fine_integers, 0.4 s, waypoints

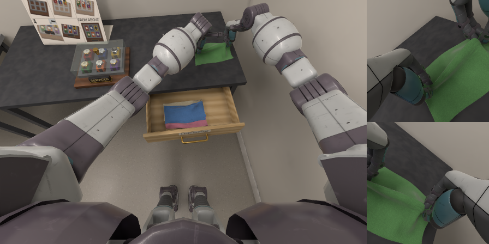R 893 -270 898, 0 0 -100, 97 23 0, 0, tips 22 51 151, 30 70 153, 6 71 153. L 853 -93 879, 0 0 -100, -100 0 0, 0, tips 22 -52 151, 30 -70 154, 6 -69 153. Base. Head 0 66. Camera 91 0 1522, 41 0 -91, 0 -100 0
89278,-26999,89793,19484,24590,10,0,2211,5057,15086,2995,7025,15342,637,7141,15338,85326,-9281,87936,22229,-22192,84,0,2184,-5174,15122,2967,-7014,15419,574,-6889,15252,0,0,0,-1,11502

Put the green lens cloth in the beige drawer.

89105,-26983,90407,19454,24657,63,0,2367,6151,14667,2954,6149,15030,611,6866,15196,85956,-9130,89571,22232,-22188,75,0,2333,-6409,14664,2941,-5823,14998,579,-6659,15164,-11,-2,-1,-28,11506
